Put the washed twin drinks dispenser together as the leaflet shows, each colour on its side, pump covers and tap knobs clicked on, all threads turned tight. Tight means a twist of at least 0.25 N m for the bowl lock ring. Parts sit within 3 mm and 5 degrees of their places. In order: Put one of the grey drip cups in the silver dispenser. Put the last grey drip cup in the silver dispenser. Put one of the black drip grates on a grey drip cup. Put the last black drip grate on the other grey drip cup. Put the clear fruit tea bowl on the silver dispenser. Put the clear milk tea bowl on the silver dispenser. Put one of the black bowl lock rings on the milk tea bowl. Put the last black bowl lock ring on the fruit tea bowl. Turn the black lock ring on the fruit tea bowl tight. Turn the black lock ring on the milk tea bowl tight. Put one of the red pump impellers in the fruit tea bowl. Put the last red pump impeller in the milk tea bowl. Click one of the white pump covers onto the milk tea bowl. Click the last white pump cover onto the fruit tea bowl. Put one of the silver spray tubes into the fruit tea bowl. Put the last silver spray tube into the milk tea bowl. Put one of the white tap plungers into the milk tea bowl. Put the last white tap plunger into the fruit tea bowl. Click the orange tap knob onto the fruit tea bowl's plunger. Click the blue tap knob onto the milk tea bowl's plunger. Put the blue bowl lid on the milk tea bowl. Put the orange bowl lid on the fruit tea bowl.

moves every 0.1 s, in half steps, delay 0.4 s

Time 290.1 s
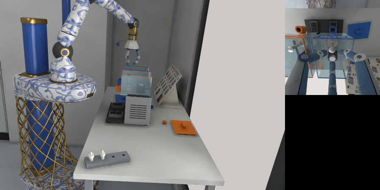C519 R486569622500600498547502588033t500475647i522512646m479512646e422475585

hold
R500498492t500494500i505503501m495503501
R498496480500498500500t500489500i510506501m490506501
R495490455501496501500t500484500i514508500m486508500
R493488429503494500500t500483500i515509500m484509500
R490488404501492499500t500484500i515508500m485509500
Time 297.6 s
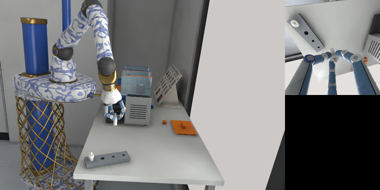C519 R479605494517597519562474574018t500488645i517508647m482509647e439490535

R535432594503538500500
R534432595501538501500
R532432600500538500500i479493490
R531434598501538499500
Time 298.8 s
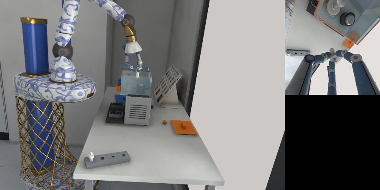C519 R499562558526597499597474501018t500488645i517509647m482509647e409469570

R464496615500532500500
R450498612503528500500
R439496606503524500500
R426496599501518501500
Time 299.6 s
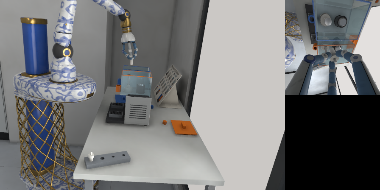C519 R483556607523597488587475458018t500488645i517509647m482509647e403468576

R459572526501458501500
R484578507501454501500
R503576494501454501500
R513560490501464501500
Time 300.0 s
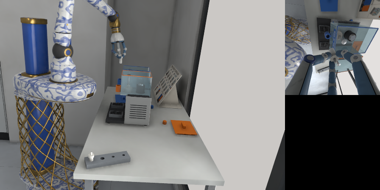C519 R465563622524597490591474466018t500488645i517509647m482509647e399468576

R516546490501476501500
R514528495501486501500
R511516497500492500500
R507506499
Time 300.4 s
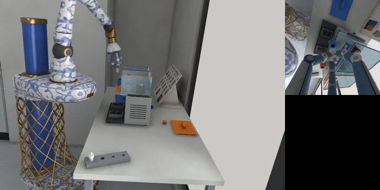C519 R465579622525597498597475497018t500488645i517509647m482509647e403469579

Rt500509496m522493489e496500507
hold
hold
hold
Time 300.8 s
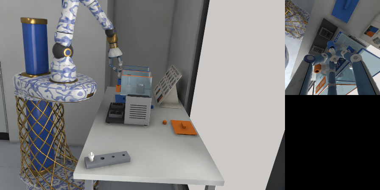C519 R467584622525597500597475504018t500488645i517509647m482509647e406470581

R501504499
R503508500
R507514499501502501500
R507516499
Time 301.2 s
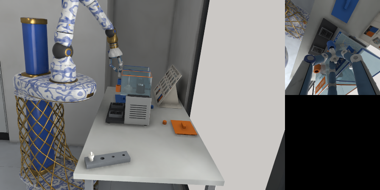C519 R467583622525597500597475504018t500488646i517509647m483510647e405470582

R504516499
R501514499
R500508500i478494489m521492489
R500504500
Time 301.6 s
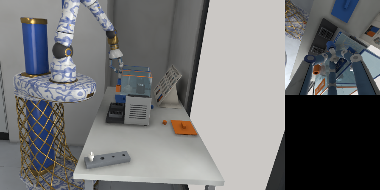C519 R468586622524597500597476503018t500488646i517509647m483510647e407470584

R500502500
R500502500499500501500
hold
hold
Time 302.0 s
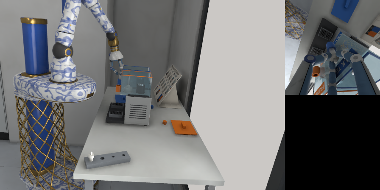C519 R469588622524597501597476503018t500488645i516510647m483509647e408471585

R500500500
R500504500
R500510500
R499514499
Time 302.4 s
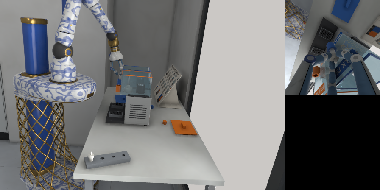C519 R469589622523597500597477503018t500488645i516510647m483509647e409471586

R499516499
R500516500
R500516500
R500516500
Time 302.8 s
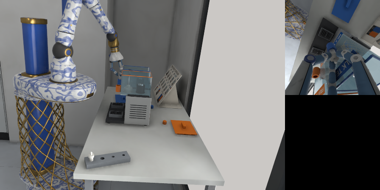C519 R469591622523597500597477503018t500488645i516510647m483509647e410471587

R500512500
R500506500
R500502500t500508496i479492489m522493488
hold
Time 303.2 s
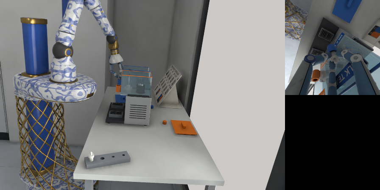C519 R469595622523597500597477503018t500488645i516510647m482509647e412472589

hold
Rt500506497i484494492m517494492
Rt500502499i494498498m506498498
Rt500499500i500501500m499500500
